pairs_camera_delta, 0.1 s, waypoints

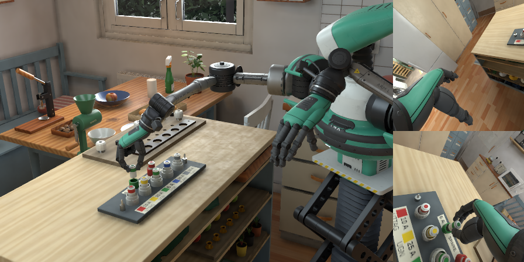R -204 114 1474, 3 92 38, -99 6 -9, 15, tips 15 30 124, 24 59 125, 6 61 125, -10 42 57, -22 41 51. L 224 49 1059, 2 93 38, 86 -21 47, 96, tips 15 12 123, 21 -106 124, 4 -106 125, -13 -107 122, -28 -104 102. Base. Camera 747, -2 -93 -38

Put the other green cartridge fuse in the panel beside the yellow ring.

R: position x=+1 y=+14 z=+5 rotation rx=+0.0 ry=+0.4 rz=+0.2 grip=-14 thumb thumb_x=+0 thumb_y=+8 thumb_z=-2 index index_x=-1 index_y=-3 index_z=-1 middle middle_x=+1 middle_y=-4 middle_z=-1 ring ring_x=+0 ring_y=+0 ring_z=+0 little little_x=+0 little_y=+0 little_z=+0 | L: position x=+0 y=+0 z=+0 | base forward=+0 left=+0 turn_left=-0.1
